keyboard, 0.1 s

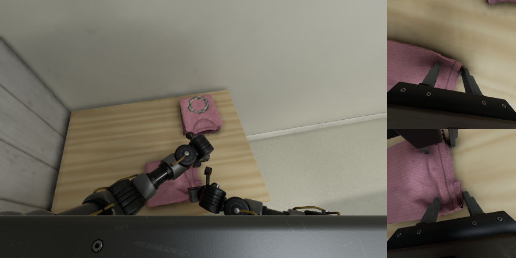R 17 807 197, -21 91 36, 97 15 18, 57. L -9 809 323, -18 98 11, 97 16 18, 52. Base. Head 0 58. Camera 827, 0 85 53, 100 0 0

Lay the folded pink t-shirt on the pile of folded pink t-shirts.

R> x4 L> x2
